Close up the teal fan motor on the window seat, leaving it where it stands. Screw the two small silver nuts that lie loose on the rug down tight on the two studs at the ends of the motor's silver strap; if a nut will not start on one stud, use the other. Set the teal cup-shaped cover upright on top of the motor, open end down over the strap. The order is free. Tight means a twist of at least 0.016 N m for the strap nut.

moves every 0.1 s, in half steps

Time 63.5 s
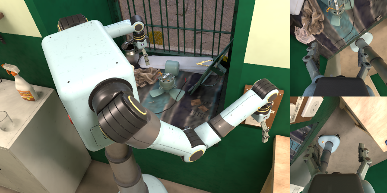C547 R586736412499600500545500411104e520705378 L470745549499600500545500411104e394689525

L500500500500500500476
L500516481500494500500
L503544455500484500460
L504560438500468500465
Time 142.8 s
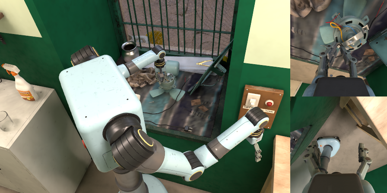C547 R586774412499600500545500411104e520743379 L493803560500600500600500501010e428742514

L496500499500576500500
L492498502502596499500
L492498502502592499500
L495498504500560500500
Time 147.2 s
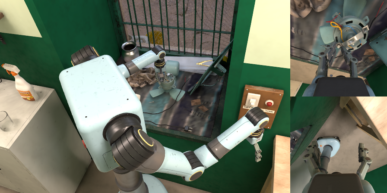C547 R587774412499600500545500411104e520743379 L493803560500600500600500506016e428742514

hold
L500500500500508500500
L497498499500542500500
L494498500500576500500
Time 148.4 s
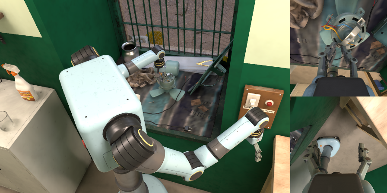C547 R587774412499600500545500411104e520743379 L492803560500600500599500488016e427742514

L504500499500440500500
L502500499500476500493
hold
L498500501500508500500
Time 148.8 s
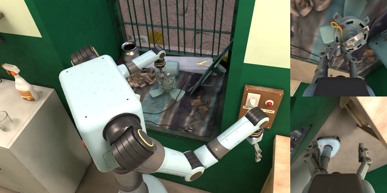C547 R587774412499600500545500411104e520743379 L492803560500600500600500507011e428742514

L496500499502542499500
L494500500502578499500
L492498500500596500500
L492498502500592500500
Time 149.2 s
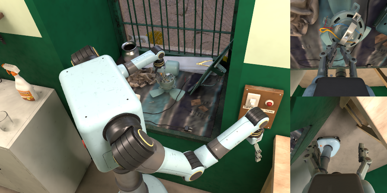C547 R587774412499600500545500411104e520743379 L491803560500600500589500454010e426742514

L497498503500558500500
L500498500500516500506
L503498497500464500500
L505500496500424500500
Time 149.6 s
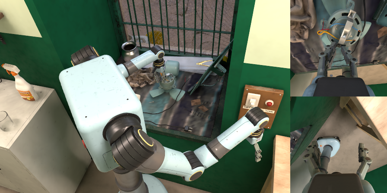C547 R587774412499600500545500411104e520743379 L491803560500600500589500454016e426742515

L506500498500404500500
L506500498500406500500
L504498499500440500500
L502500499500478500493
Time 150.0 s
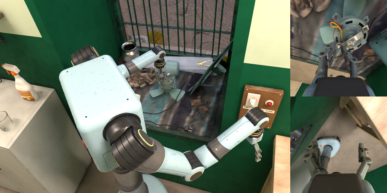C547 R587774412499600500545500411104e520743379 L493803560500600500600500506016e428742514

hold
L498500501500506500500
L496500501500540500500
L494500500500576500500
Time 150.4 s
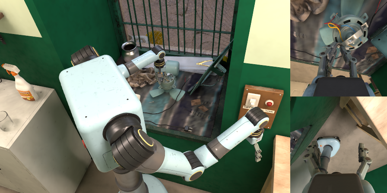C547 R587774412499600500545500411104e520743379 L492803560500600500599500487011e427742514

L492498500500596500497
L492498502500594500500
L497498503500560500500
L500498500500516500505
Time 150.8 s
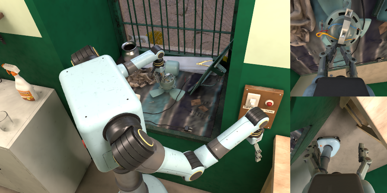C547 R587774412499600500545500411104e520743379 L491803561500600500579500439010e426742515

L502498499500464500500
L505498496500424500500
L507500496500404500500
L508500498500406500500
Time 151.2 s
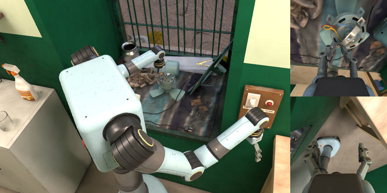C547 R587774412499600500545500411104e520743379 L492803560500600500599500488016e427742514

L504500499500440500500
L500500500500476500500
hold
hold
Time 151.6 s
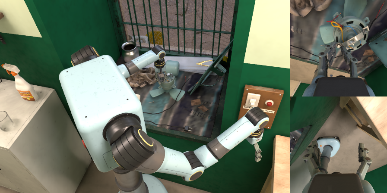C547 R587774412499600500545500411104e520743379 L492803560500600500600500507016e428742514

hold
L498500501500508500500
L497500503500512500493
L499500503500510500500
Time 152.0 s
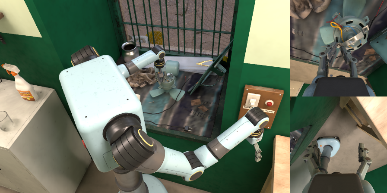C547 R587774412499600500545500411104e520743379 L492803560500600500600500501011e427742514

L498498501500510500500
L498498501500540500500
L496498501500576500500
L494498502502596499500
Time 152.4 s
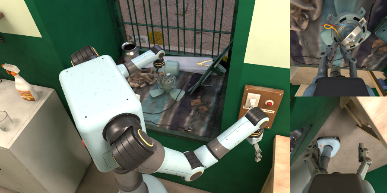C547 R586774412499600500545500411104e520743379 L491803561500600500594500466010e427742515

L496500501502594499500
L499500503500562500500
L501498502500518500506
L504498501500464500500
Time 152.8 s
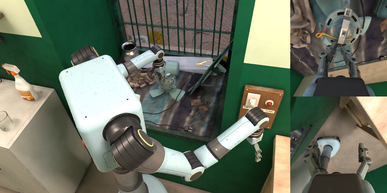C547 R587774412499600500545500411104e520743379 L491803561500600500578500438015e426742515

L506500498500424500500
L507500496499404498500
L505500496499406498500
L504498499500440500500
